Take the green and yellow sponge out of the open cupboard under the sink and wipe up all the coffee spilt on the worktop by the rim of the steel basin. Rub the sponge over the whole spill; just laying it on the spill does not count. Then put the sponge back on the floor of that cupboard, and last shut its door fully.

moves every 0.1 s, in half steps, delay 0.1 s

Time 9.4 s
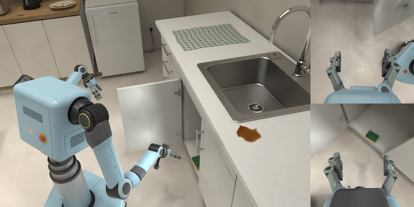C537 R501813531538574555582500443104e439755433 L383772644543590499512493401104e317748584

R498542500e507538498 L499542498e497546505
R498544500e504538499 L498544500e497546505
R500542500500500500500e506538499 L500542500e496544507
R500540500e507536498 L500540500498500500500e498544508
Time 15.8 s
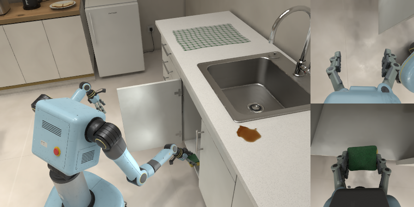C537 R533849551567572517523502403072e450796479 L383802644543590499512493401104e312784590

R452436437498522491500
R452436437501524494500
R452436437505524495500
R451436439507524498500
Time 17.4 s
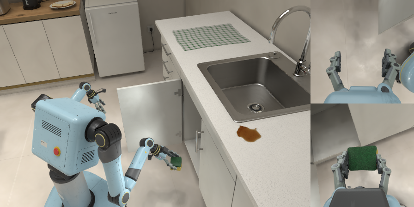C537 R507815518570572496485508401072e430796454 L383802644543590499512493401104e312784590

R500488500e500492502 L500488500e502490499
R502480500500500498500e498482501 L500480500e503480497
R500474500e496476501 L500474500e503474495
R500470500e498472501 L500470500502500500500e503470495
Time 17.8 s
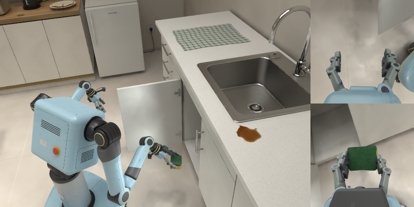C537 R507811518570571496485509401072e430793454 L383798644543590499512493401104e312781590

R500462500e500466502 L500462500e506462493
R500456500e500460502 L500454500e506456493
R500452500e500458502 L500450500500500500500e505452495
R500448500e501458502 L500446500e505452497
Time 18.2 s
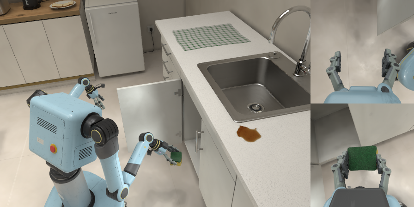C537 R507802518570571496485509401072e430785455 L383789644543590500512494401104e314772589

R500446500e501458502 L500446500e505452497
R500450500e500458502 L500452500500500500500e505452495
R498456500e496458501 L500456498e504454493
R499458498e496458499 L498458500e504454493
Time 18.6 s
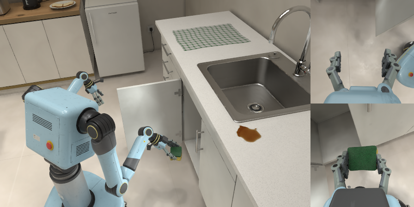C537 R507790518570571496485509401072e430776456 L384777644544590500512494401104e315762588

R500454498e498458500 L498454500e503454495
R500456500e498458501 L500456500e503454495
R500458500502500500500e496458501 L500456500e506454493
R500456500e498458501 L500456500e503454495
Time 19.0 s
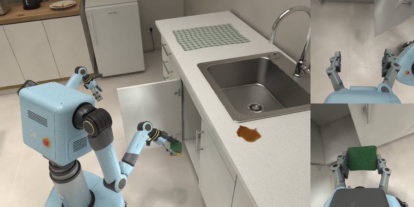C537 R507781518570571496485509402072e429767456 L383768644544590500512494401104e316752587

R500456500e498458501 L500456498e503454495
R500460500500500500500e495458503 L500460498e504456493
R500458500e495458503 L500456500e503454495
R500456498e498458501 L500456500e503454495
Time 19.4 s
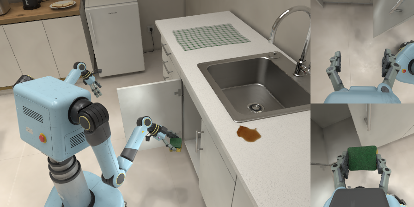C537 R507773518570571496485509402072e429758456 L383760644544590500512494401104e317742586

R499458498e498458501 L498458500e501454494
R499460498e496458501 L500460500e501454494
R500458500e496458501 L500460500e503454495
R500456500e500458502 L500456498e503454495
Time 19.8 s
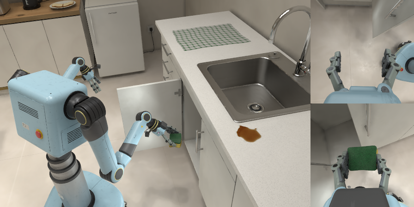C537 R507764518570571496485509402072e428749456 L383751644543590500512494401104e318732585

R500456500e500458502 L500456498e503454497
R500458500e498458501 L498458500e501454496
R500460500e498458501 L498460500e501454496
R499460498e498458501 L500460500e501454496
